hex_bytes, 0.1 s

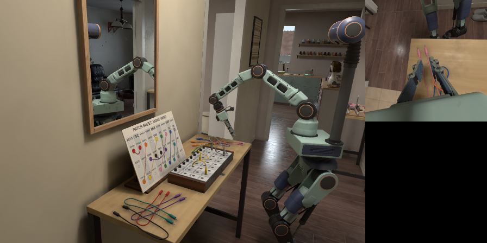R 374 569 1722, 52 85 -9, -17 0 -99, 24. Base. Camera 1450, 1 28 96, 100 -3 0

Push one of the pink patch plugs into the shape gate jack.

80A7FF81E7F883B7FCD3B800800800
